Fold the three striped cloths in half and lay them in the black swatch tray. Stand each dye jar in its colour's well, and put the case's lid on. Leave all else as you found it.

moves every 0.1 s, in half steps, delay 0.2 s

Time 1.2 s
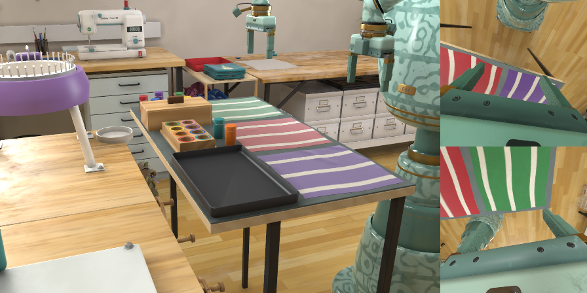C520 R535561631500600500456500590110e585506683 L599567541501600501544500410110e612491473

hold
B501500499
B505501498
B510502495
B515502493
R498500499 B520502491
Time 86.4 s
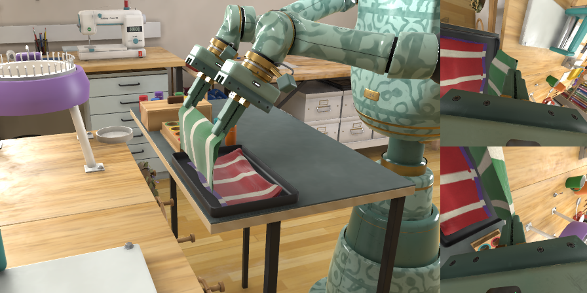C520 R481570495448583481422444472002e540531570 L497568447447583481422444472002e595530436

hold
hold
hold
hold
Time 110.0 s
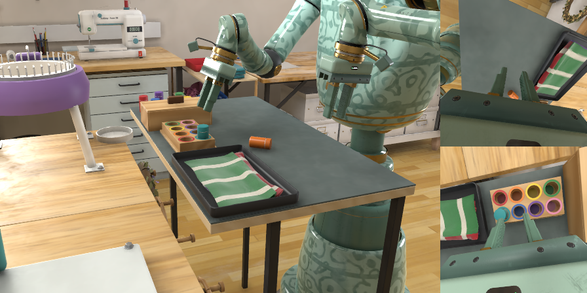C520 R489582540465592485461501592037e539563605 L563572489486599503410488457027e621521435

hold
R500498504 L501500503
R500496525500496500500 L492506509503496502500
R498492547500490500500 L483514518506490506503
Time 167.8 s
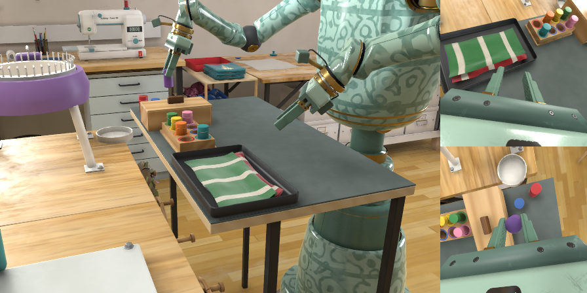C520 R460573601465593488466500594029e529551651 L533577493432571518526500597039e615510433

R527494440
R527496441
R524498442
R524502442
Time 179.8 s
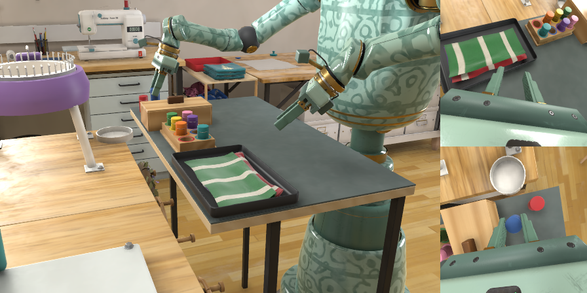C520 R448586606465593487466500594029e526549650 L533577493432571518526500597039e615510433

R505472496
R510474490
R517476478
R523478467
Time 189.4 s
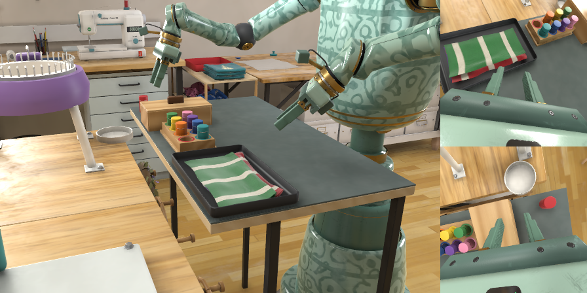C520 R448580599465593487466500594041e523547647 L533577493432571518526500597039e615510433

R470516549
R472516546
R474516541
R479518532
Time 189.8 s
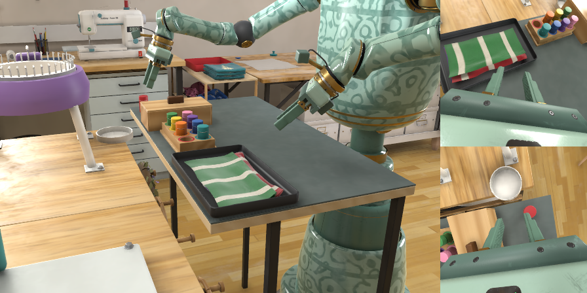C520 R441583610465593487466500594041e523545650 L533577493432571518526500597039e615510433

R485518522
R490516513
R494518506
R497520501
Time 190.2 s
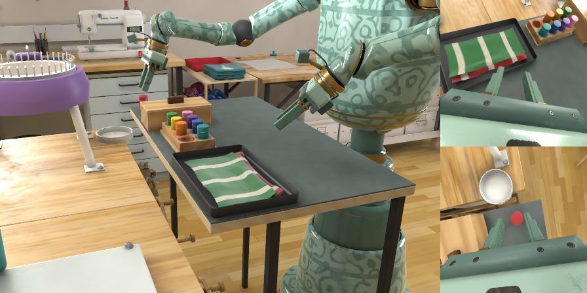C520 R438588615465593487466500594041e523545650 L533577493432571518526500597039e615510433

R498522499
R498524499
R498526499
R498524499
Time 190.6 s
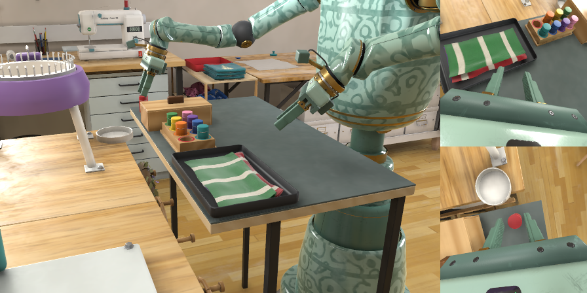C520 R437593616465593487466500594041e523546648 L533577493432571518526500597039e615510433

R500518500
R500514500
hold
hold
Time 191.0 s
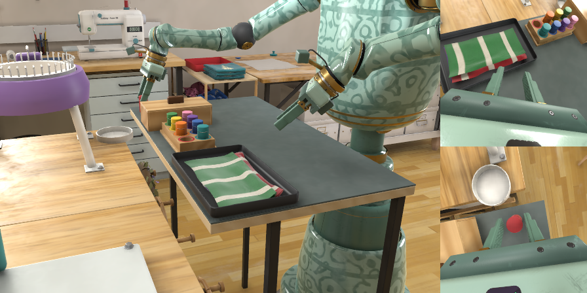C520 R436597615465593487466500594041e523547647 L533577493432571518526500597039e615510433

hold
R502500501500500500496
hold
R500498500500500500497
hold
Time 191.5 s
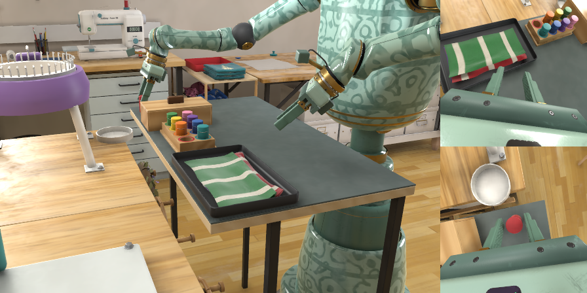C520 R437598615465593488466500594037e523547647 L533577493432571518526500597039e615510433

R500498500500500500496
hold
R502500501500500500496
hold
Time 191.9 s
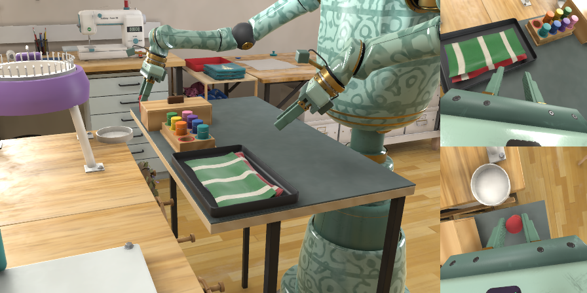C520 R436597615465593488466500594032e523547647 L533577493432571518526500597039e615510433

R500500500500500500496
hold
hold
hold
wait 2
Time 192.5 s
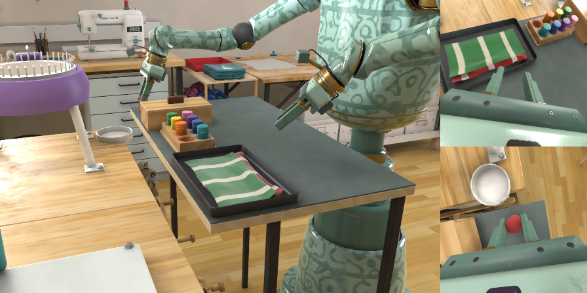C520 R436597616465593488466500594029e523547647 L533577493432571518526500597039e615510433

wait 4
R500488500
R500472500
R502460501
R502454501
R499452502
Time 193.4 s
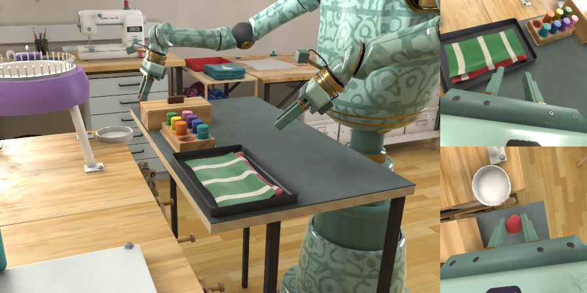C520 R436594615465593488466500594029e523546648 L533577493432571518526500597039e615510433

R500452500
R500460500
R501466498
R502474497
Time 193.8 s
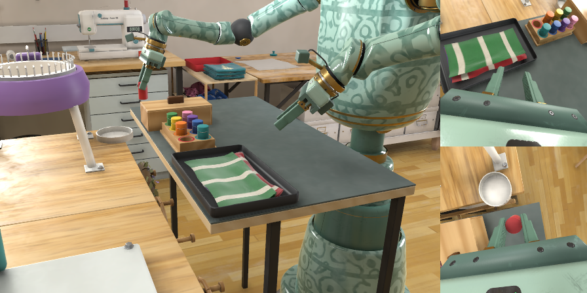C520 R436584615465593487466500594029e521543649 L533577493432571518526500597039e615510433

R508480491
R512482479
R514482471
R519484463
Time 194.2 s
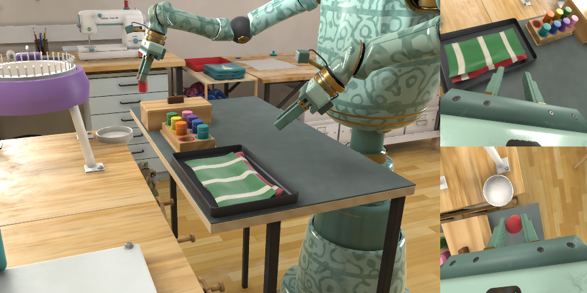C520 R437578614465593488466500594029e521542649 L533577493432571518526500597039e615510433

R523484456
R526486450
R527486444
R529488441
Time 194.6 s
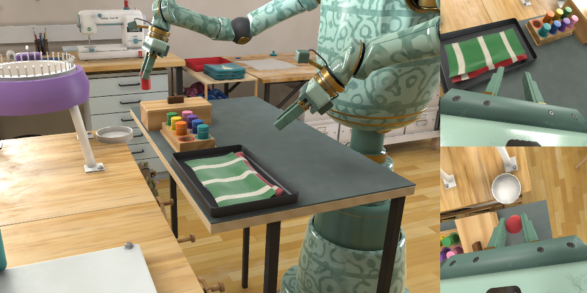C520 R441575605465593488467500594029e521543647 L533577493432571518526500597039e615510433

R530488439
R529492441500500500500
R529492441
R528494442
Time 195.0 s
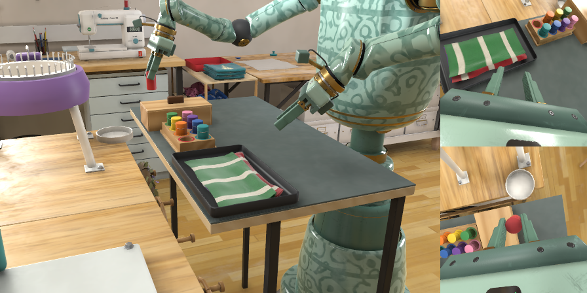C520 R447573594465593488466500594029e520544643 L533577493432571518526500597039e615510433

R527496444
R526498446
R527500444
R529500441
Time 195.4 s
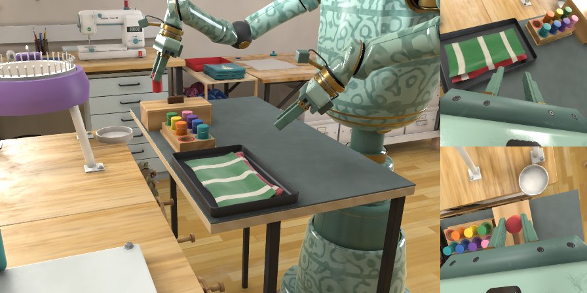C520 R454572579465593488467500594029e519545634 L533577493432571518526500597039e615510433

R529500436
R530502432
R532504428
R533504427
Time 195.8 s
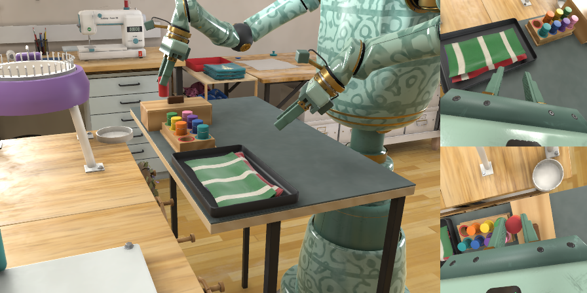C520 R460572566465593488467500594029e519546625 L533577493432571518526500597039e615510433

R532504428499500502500
R529506429
R529506429
R530506432
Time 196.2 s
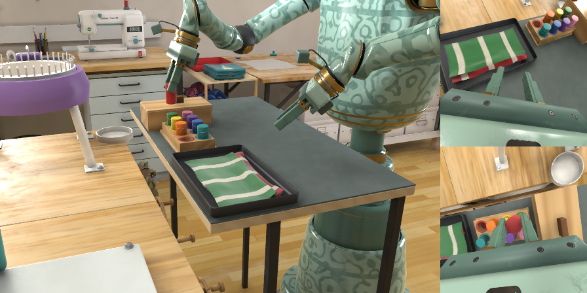C520 R466574550465593488467500594029e520546613 L533577493432571518526500597039e615510433

R527508437
R525508445
R522508450
R518508457
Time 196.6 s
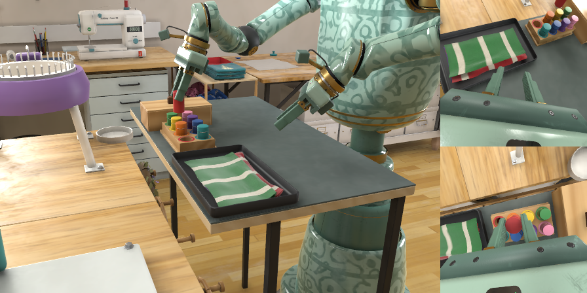C520 R472576535465593488467499594029e522545602 L533577493432571518526500597039e615510433

R515510465
R511510476
R508512486
R504516493
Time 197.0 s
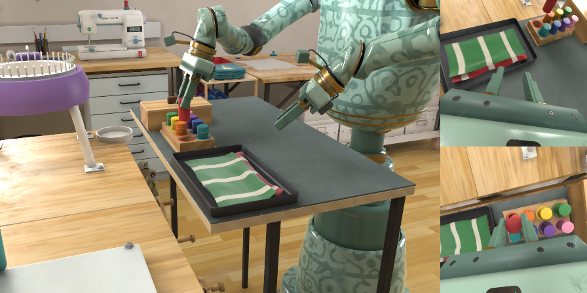C520 R476578526465593488467500594029e524544596 L533577493432571518526500597039e615510433

R500522500
R500528500
R500530500
R502526501
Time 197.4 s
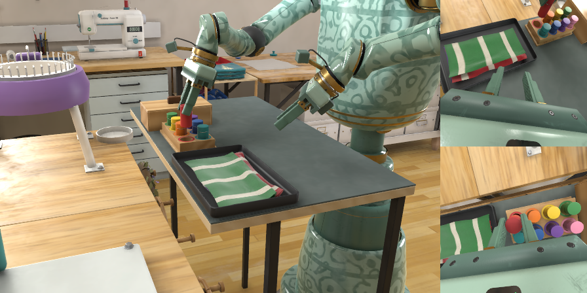C520 R476583525465593488467500594029e525545596 L533577493432571518526500597039e615510433

R502520501
R502512501
hold
hold
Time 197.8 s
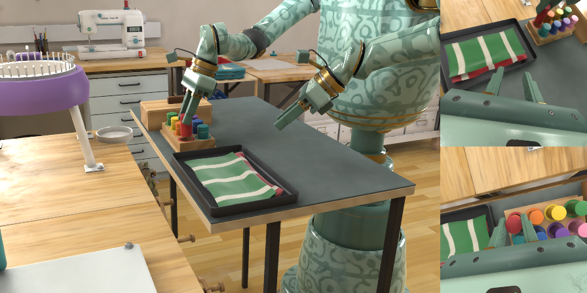C520 R476588525465593488467500594029e526547596 L533577493432571518526500597039e615510433

R499498502
hold
R499502502
R499508502
R500512500
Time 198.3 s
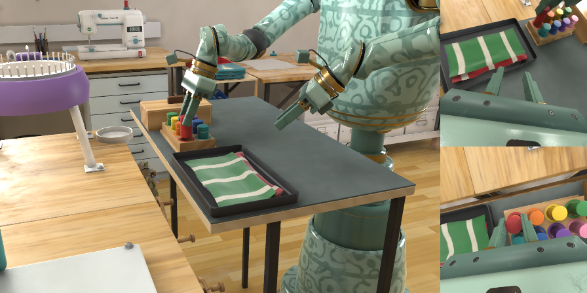C520 R476588525465593488467500594029e526547596 L533577493432571518526500597039e615510433

R500512500
R502514501
R502514501
R500514500
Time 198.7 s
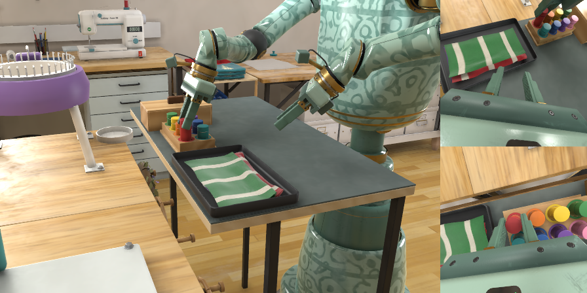C520 R476591525465593488467500594029e526547596 L533577493432571518526500597039e615510433

R500514500
R502512501
R502510501
R500506500
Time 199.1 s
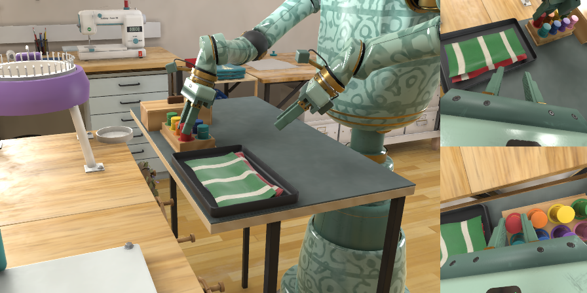C520 R476595525465593488467500594029e527548596 L533577493432571518526500597039e615510433

R500504500
hold
hold
R502500501500500500510
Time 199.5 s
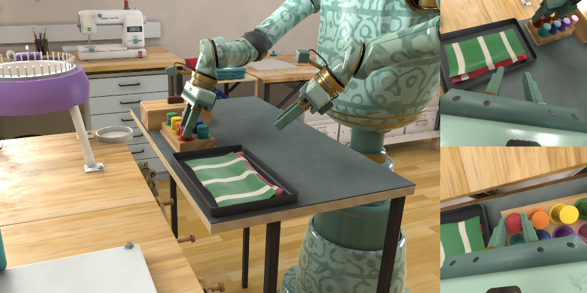C520 R476596525465593488467500594029e527548596 L533577493432571518526500597039e615510433

R502500501500500500506
hold
R500498500
hold
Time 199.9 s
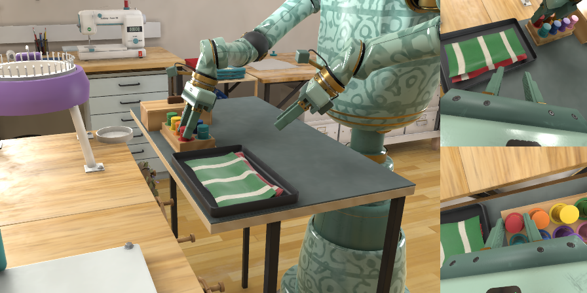C520 R476596525465593488467500594035e527549596 L533577493432571518526500597039e615510433

R500496500
R502490501
R502478501
R503466502
R503458502
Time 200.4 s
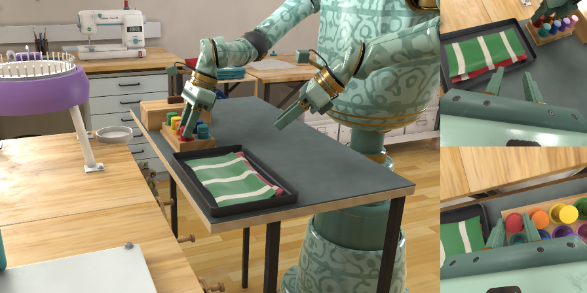C520 R476595525465593488467500594035e527548596 L533577493432571518526500597039e615510433

R503464502
R502482501
hold
hold
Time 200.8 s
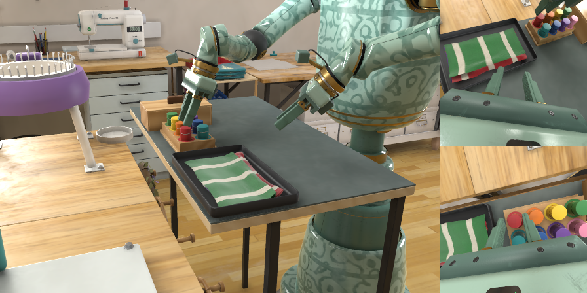C520 R477587525465593488466500594035e526547596 L533577493432571518526500597039e615510433

hold
R502480513502500497500e491492508
R501462526502500492500
R500458537504500489500
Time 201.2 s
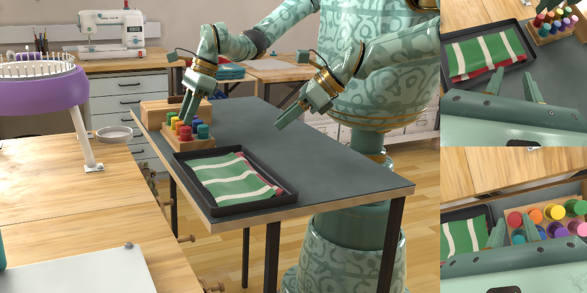C520 R477586526466593488467500594035e525547597 L533577493432571518526500597039e615510433

R499464546505500487500
R495476553505500487500
R491488560504500489503
R488494569504500489500
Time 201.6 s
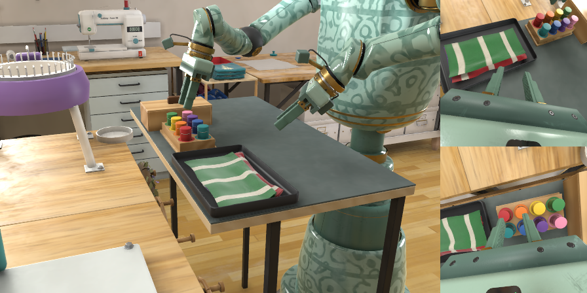C520 R477578535474596491466500594035e523545602 L533577493432571518526500597039e615510433

R486494577505500487500
R485494583505500487500
R485496583507500488500
R483498582507500488500
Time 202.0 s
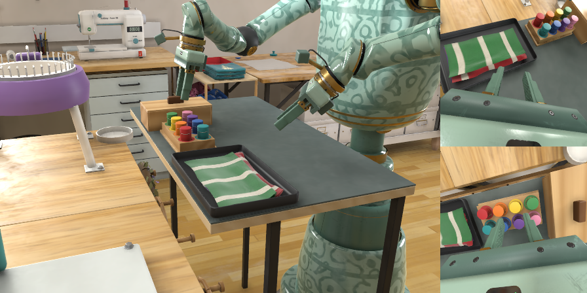C520 R473577552483598494466500594038e520546612 L533577493432571518526500597039e615510433

R482498580504500489500
R485500570503500490500
R488500562503500490500
R490504554505500491500
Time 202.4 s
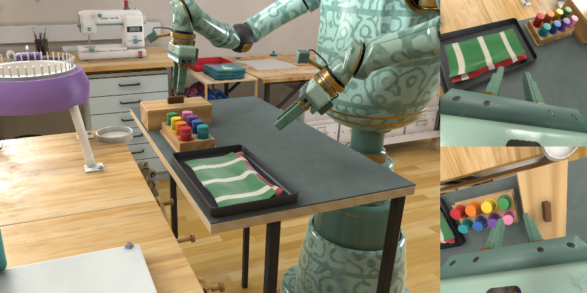C520 R470576569491600497466500594038e518545623 L533577493432571518526500597039e615510433

R491512548504502493503
R491520543504500493500
R493524540502500492500e507510511
R494522531501500494500
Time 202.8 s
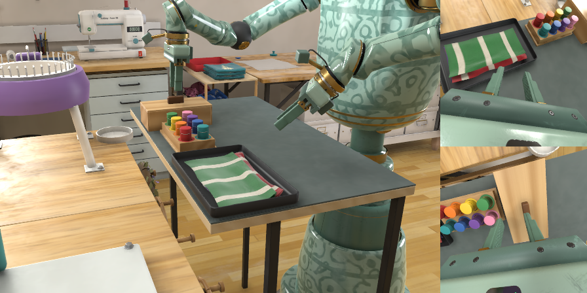C520 R468579580497600499466500594041e518544629 L533577493432571518526500597039e615510433

R497520521502500497500
R499512511
hold
R502498501
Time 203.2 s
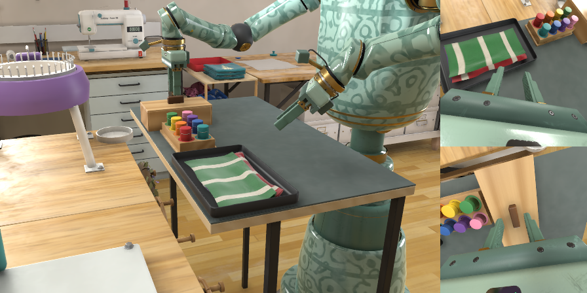C520 R467583585500600500466500594041e519546630 L533577493432571518526500597039e615510433

hold
R500500500500500500496
R500510500
R501520498500500500496
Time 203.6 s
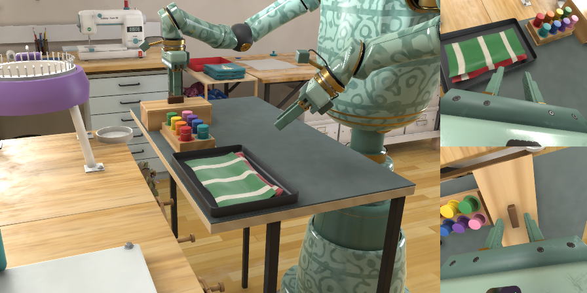C520 R467583585500600500466500594037e519546630 L533577493432571518526500597039e615510433

R501526498
R501526498500500500496
R500522500
R502514501500500500496
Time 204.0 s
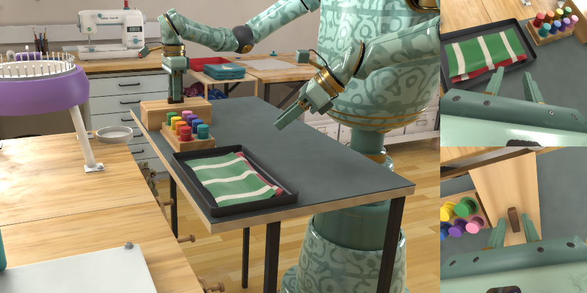C520 R467588584501600501466500594029e521548629 L533577493432571518526500597039e615510433

R502506501
hold
hold
R500500500499500502475
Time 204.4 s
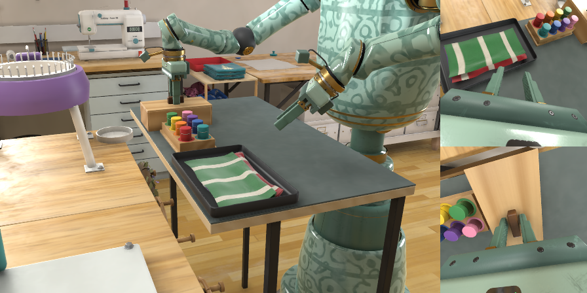C520 R467590585501600501466500594025e521549629 L533577493432571518526500597039e615510433

hold
hold
hold
hold
hold
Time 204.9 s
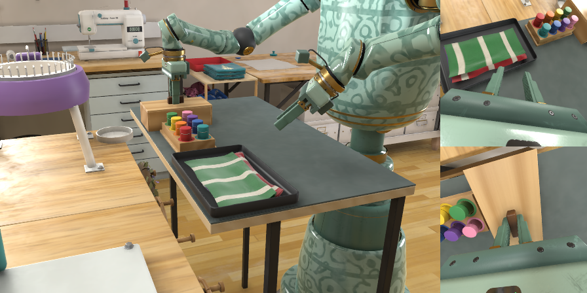C520 R467590585500600500466500594015e521549629 L533577493432571518526500597039e615510433

R502488501
R501474503
R501464503
R500456500
R500454500
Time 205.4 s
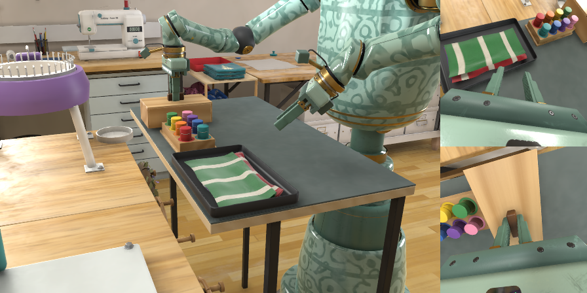C520 R467586585500600500466500594015e520547630 L533577493432571518526500597039e615510433

R500454500
R500454500500496500500e480464514
R501454498501490498500e478456518
R502458497501484498500e480458514
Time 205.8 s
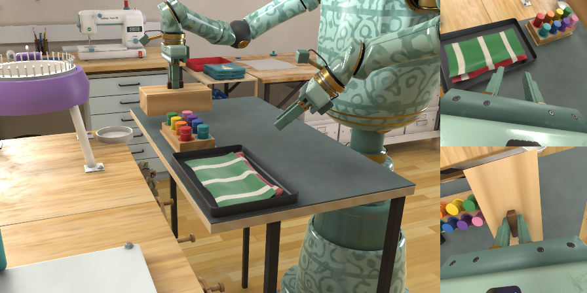C520 R467576585500600500465500594015e517541632 L533577493432571518526500597039e615510433

R502466492500480500500e485470505
R504478489500478500500e491480500
R504488484500478500500e493484496
R506492478500476500500e494490490
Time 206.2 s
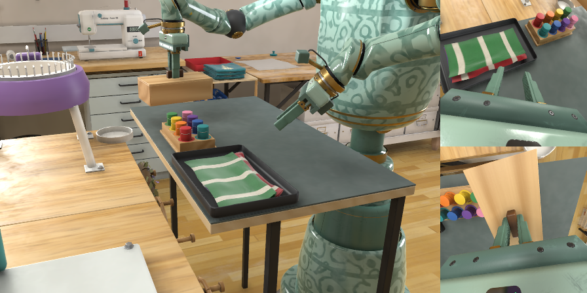C520 R467569583500600501452500588015e513534634 L533577493432571518526500597039e615510433

R508494474500472500500
R509494468500470500500
R510494467500468500500
R511494465500466500500
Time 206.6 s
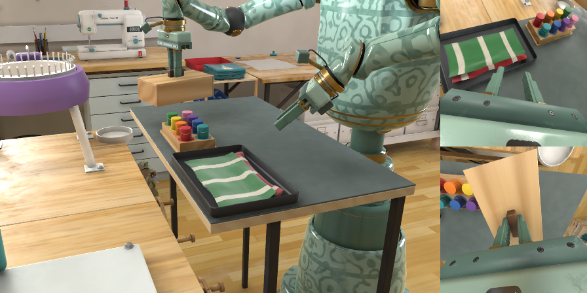C520 R468568577500600500435500576015e512533630 L533577493432571518526500597039e615510433

R511496460500466500500e496490475
R511496460500466500500e496490475
R511496460499466502500
R511498465500468500500
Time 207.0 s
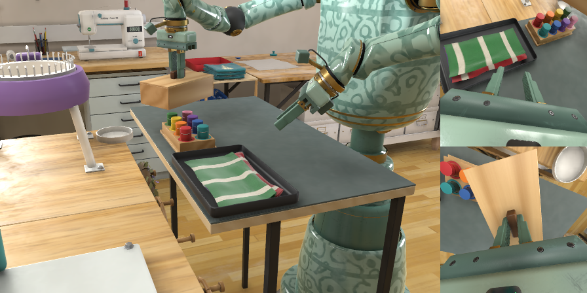C520 R471568569500600501418500557015e512532624 L533577493432571518526500597039e615510433

R510498467500468500500
R510496467500466500500
R509498468500466500500
R508498466499466502500
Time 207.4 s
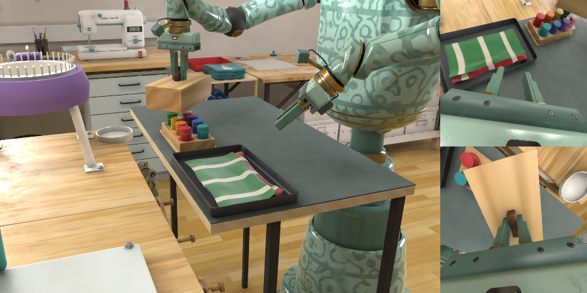C520 R472568562500600500407500537015e512532619 L533577493432571518526500597039e615510433

R509500464499466502500
R511500465502464501500
R511500465502462501500
R510500467500464500500
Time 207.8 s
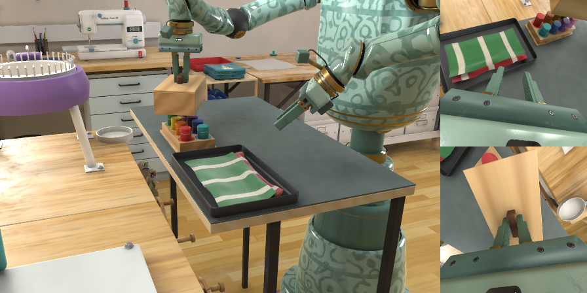C520 R474568553500600501400500507015e513533610 L533577493432571518526500597039e615510433

R509500468500468500500
R507500472500472500500e512504470
R507502476500474500500
R507504483499478502500
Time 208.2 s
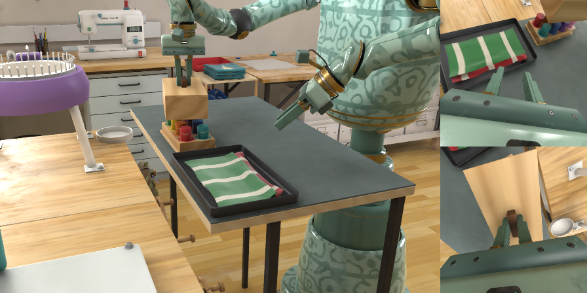C520 R476568546500600501402500482015e515533603 L533577493432571518526500597039e615510433

R503504490499484502500
R503508495500490500500
R501512498500494500500
R501514498500496500500
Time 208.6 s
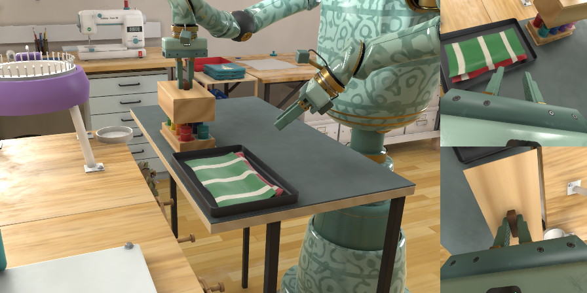C520 R477570543499600500405499469015e517534600 L533577493432571518526500597039e615510433

R500512500500496500500
R502506501
hold
hold
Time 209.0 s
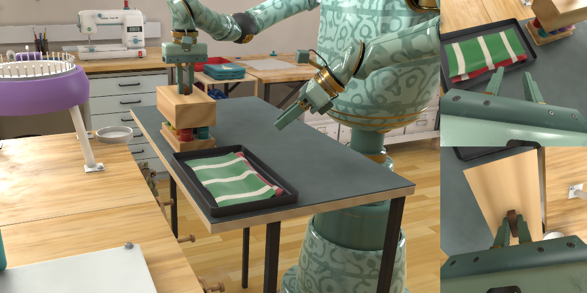C520 R477573543499600500406500466015e517535600 L533577493432571518526500597039e615510433

hold
R504502498
R506508497498502499500
R508514498
R504518500
